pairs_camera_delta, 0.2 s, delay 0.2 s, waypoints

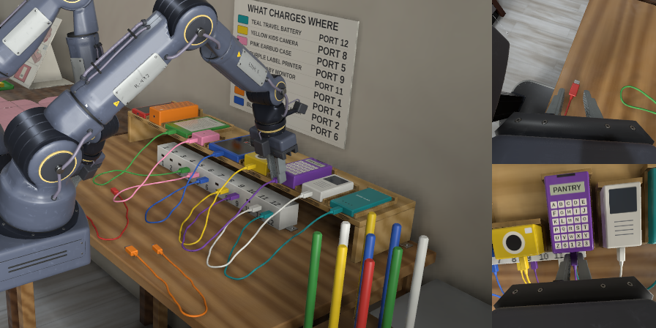R 75 28 1546, 14 85 50, 64 31 -70, 13. L -448 54 1656, -50 63 59, 59 -26 77, 36. Base. Camera 696, 5 -93 -35

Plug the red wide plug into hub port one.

R: position x=+1 y=-1 z=+1 rotation rx=+0.1 ry=+0.1 rz=-0.1 grip=-13 | L: position x=-11 y=+14 z=+12 rotation rx=+0.0 ry=-0.4 rz=-0.4 | base forward=+0 left=+0 turn_left=+0.0
